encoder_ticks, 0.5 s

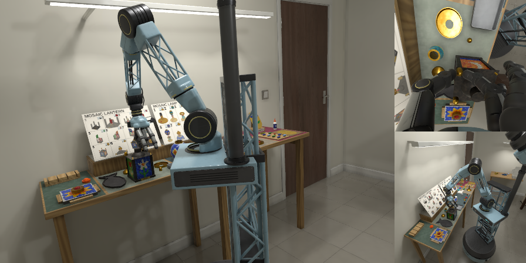R joints 4 24 -46 125 25 45 163, 413 -330 155, -5 6 -100, -65 76 8, 12, tips 0 -20 176, 30 102 172, 0 16 177, -30 103 172. Torso joints 521. Base. Camera 20 1084 502, 5 -98 -20, -100 -4 -9
2092,2324,1520,3471,2330,2565,3899,12,0,-20,176,30,102,172,0,16,177,-30,103,172,521,0,0,2048

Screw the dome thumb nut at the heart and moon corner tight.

2178,2265,1654,3488,2191,2509,3416,17,0,-23,176,30,104,171,0,18,178,-30,104,171,521,0,0,2048
